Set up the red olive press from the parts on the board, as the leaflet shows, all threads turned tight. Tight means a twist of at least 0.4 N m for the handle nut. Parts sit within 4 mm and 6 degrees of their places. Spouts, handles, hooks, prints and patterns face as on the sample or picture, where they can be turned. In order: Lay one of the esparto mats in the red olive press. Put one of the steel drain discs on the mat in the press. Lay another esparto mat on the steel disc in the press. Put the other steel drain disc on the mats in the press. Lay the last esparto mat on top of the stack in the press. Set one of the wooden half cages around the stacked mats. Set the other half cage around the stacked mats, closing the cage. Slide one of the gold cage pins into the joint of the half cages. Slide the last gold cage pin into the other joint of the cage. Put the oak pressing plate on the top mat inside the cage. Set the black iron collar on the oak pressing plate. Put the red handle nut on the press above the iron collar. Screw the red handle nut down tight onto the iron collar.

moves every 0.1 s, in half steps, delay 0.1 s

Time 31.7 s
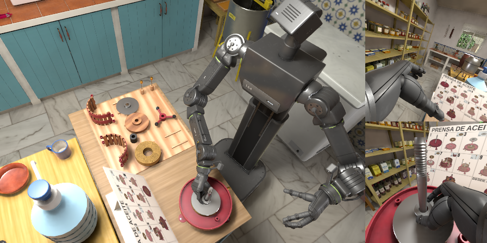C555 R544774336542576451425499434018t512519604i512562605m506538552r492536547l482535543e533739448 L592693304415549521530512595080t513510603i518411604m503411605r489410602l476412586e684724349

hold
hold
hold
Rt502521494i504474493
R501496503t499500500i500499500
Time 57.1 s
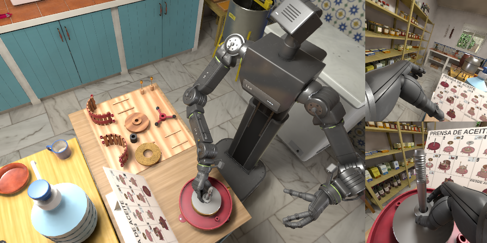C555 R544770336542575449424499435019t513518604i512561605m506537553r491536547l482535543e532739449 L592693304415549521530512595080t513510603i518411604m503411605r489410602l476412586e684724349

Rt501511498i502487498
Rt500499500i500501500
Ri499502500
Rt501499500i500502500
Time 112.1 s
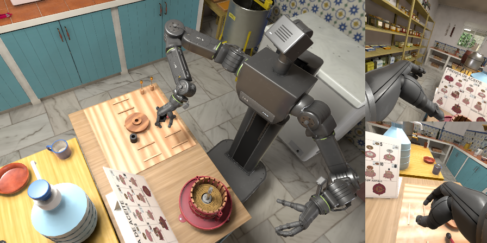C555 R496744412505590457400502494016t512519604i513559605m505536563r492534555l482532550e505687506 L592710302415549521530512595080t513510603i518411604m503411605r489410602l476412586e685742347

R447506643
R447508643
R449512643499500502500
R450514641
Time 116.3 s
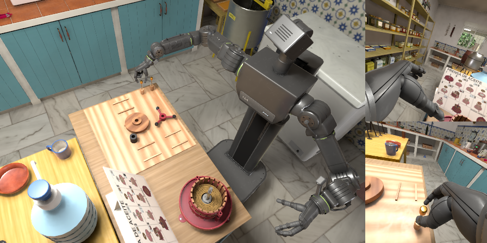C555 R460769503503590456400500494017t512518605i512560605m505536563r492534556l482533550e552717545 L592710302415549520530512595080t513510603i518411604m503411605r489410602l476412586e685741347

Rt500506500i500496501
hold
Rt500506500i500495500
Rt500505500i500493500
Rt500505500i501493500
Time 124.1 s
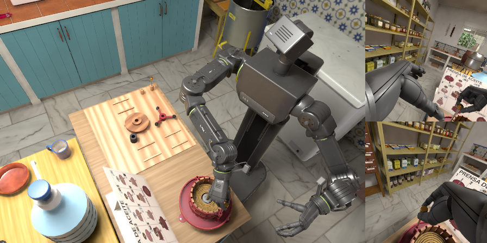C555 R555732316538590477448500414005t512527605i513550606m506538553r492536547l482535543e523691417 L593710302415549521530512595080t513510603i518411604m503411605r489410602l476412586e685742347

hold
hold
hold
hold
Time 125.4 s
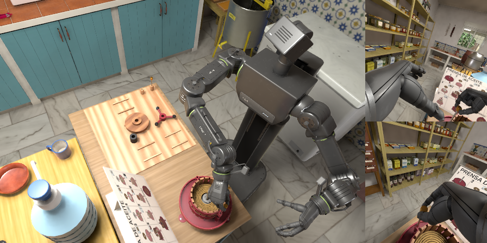C555 R555735316538590477448500414005t513527605i513551606m506538553r492536548l482535543e523693417 L593710302415549521530512595080t513510603i518411604m503411605r489410602l476412586e685742346

R499510502
R501512503
R501512503
R500512504
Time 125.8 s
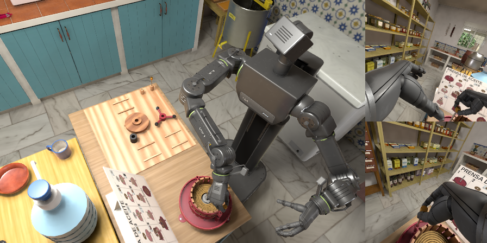C555 R555737316538590477448500414005t513527605i513551606m506538553r492536548l482535543e523694417 L593710302415549521530512595080t513510603i518411604m503411605r489410602l476412586e685742346

R500512504
R500514504
R500514504
R501512503
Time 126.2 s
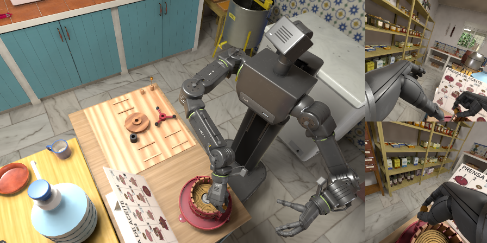C555 R555739316538590477448500414005t513527605i513551606m506538553r492536548l482535543e523695417 L593710302415549521530512595080t513510603i518411604m503411605r489410602l476412586e685742346

R501512503
R501512503t500509497
R500512504
R500514504
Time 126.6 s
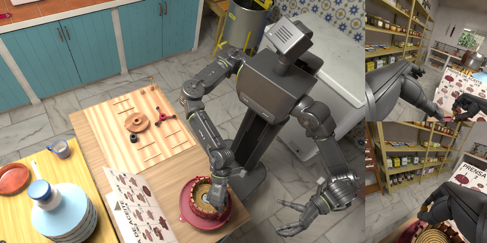C555 R555741316538590477448500414005t513527605i513551606m506538553r492536548l482535543e523696417 L593710302415549521530512595080t513510603i518411604m503411605r489410602l476412586e685742346

R500514504
R500514504
R501514503
R501514503
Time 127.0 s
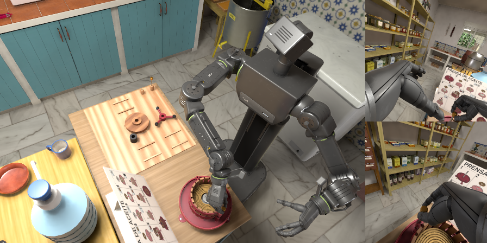C555 R555744316538590477448500414005t513527604i513551606m506538553r492536548l482535543e523698417 L593710302415549521530512595080t513510603i518411604m503411605r489410602l476412586e685742346

R501514503
R498514504
R498514504
R498514504
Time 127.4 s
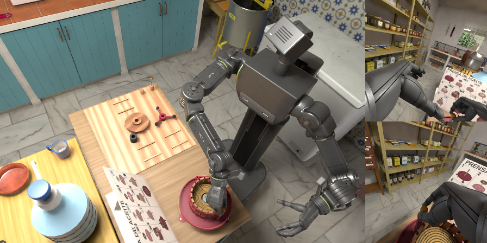C555 R555746316538590477448500414005t513527604i513551606m506538553r492536548l482535543e523699417 L593710302415549521530512595080t513510603i518411604m503411605r489410602l476412586e685742346

R500512504
R501512503
R501514503
R501514503502500501500
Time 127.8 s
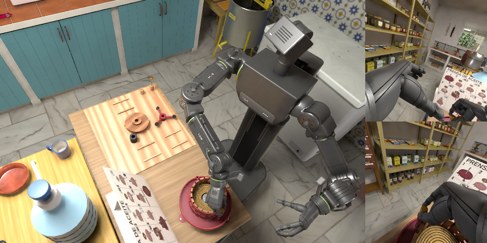C555 R555749316538590477448500414005t513527604i513551606m506538553r492536548l482535543e523701417 L593710302415549521530512595080t513510603i518411604m503411605r489410602l476412586e685742346

R500514504
R500514504
R500514504
R500512504
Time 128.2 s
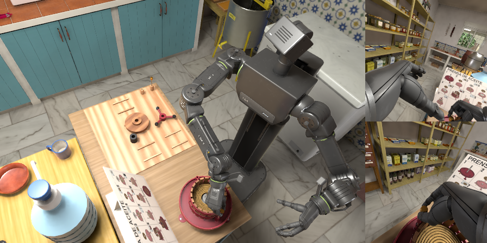C555 R555751316537590478448501414005t513527604i513551606m506538553r492536548l482535543e524702416 L593710302415549521530512595080t513510603i518411604m503411605r489410602l476412586e685742346

R500510504
R501510503
R501510503
R501512503
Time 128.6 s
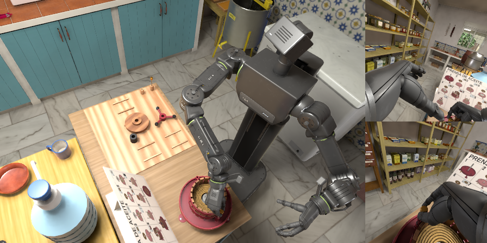C555 R555753316537590478448501414005t513527604i513551606m506538553r492536548l482535543e524703416 L593710302415549521530512595080t513510603i518411604m503411605r489410602l476412586e685742346

R500512504
R498512504e503502497
R498508504
hold
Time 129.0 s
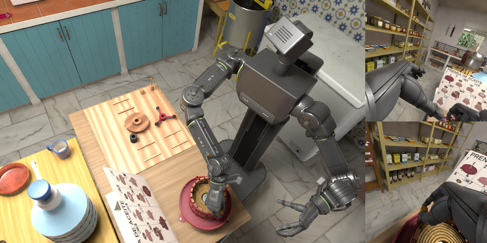C555 R555756316537590478448501414005t513527604i513551606m506538553r492536548l482535543e524705416 L593710302415549521530512595080t513510603i518411604m503411605r489410602l476412586e685742346

hold
hold
hold
Rt501507498i501494498
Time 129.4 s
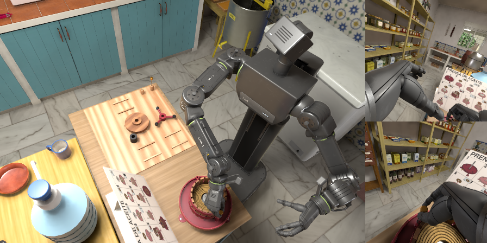C555 R555756316537590478448501414005t513527604i513550606m506538553r492536548l482535543e524704416 L593710302415549521530512595080t513510603i518411604m503411605r489410602l476412586e685742346

R501498503t500502500i500498500
Rt500499500i500501500
Rt500499500i500501500
Rt500498500i500502500
Rt500498500i500503500
Rt500496500i500506500m500500502r500500501l500500501
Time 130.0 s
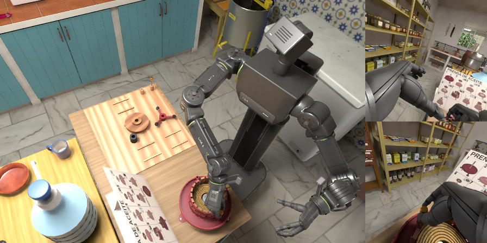C555 R555756316537590478448501414009t513524605i513552606m506538553r492536548l482535543e524704416 L593710302415549521530512595080t513510603i518411604m503411605r489410602l476412586e685742346

Rm500498503r500500503
Rt500499500i500503500m500497505r500500503l500498504
Rm500499506r500500503l500499503
Rm500500505r500498504l501498503
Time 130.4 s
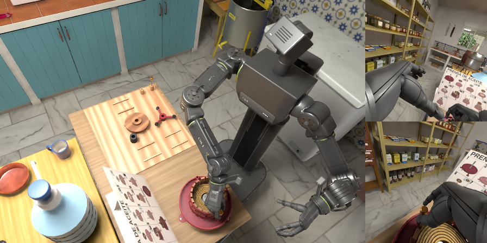C555 R555756316537590478448501414013t513521605i513557606m506535557r492536551l482534546e524704416 L593710302415549521530512595080t513510603i518411604m503411605r489410602l476412586e685742346

R501498503m500501504l501499502
Rr500499503l501499502
hold
Rl500500501
Rr500500501
hold
Rl500501501
R500494504e503498499 L500494504e499494502
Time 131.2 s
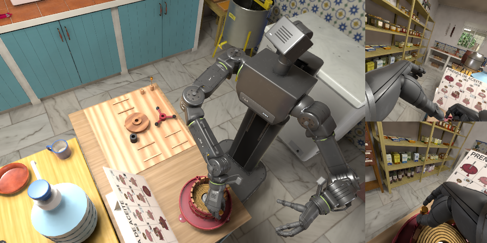C555 R555756316537590478448501414013t513522605i513557606m506536562r492534555l482532549e525704416 L593710302415549521530512595080t513510603i518411604m503411605r489410602l476412586e685742346

R500484504e503488499 L500484504e499484502
R500470504e503474499 L500470504e499468502
R500454504e503458499 L501454503e500454500
R501438503e501444498 L501438503e500442496
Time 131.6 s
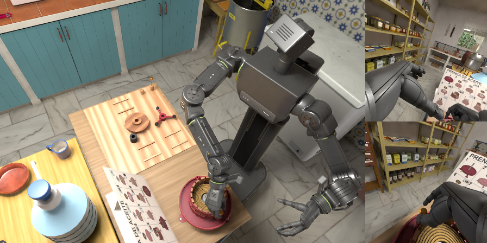C555 R555753316537590478448501414013t513522605i513557606m506536562r492534556l482533550e524702416 L593707302415549521530512595080t513510603i518411604m503411605r489410602l476412586e685740347

R501430503e501440498 L501430503e499436493
R501432503e501440498 L500432504e498438495
R500438504e501442498 L500438504e499440497
R500442504e501444498 L498442504e500442500
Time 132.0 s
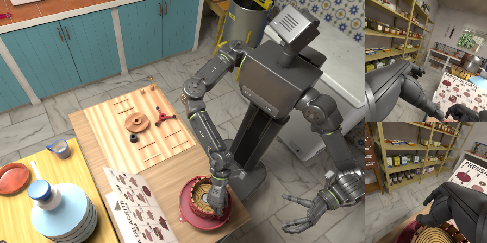C555 R555743316537590478448501414013t513522605i513557606m506536562r492534556l482533550e524693416 L593697302415549521530512595080t513510603i518411604m503411605r489410602l476412586e685730346

R500442504e503444499 L500442504e500442500
R501440503e503444499 L501440503e501440498
R501440503e503444499 L501440503e499442497
R501444503e503446499 L501444503e498444499
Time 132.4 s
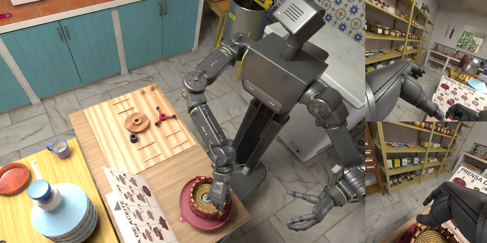C555 R555734316537590478448501414013t513522605i513557606m506536562r492534556l482533550e524684416 L593688302415549521530512595080t513510603i518411604m503411605r489410602l476412586e685721346

R500444504e503446499 L500444504e498444499
R500450504e503450499 L500450504e498448504
R498460504e503458499 L500460504e500456506
Re503474497
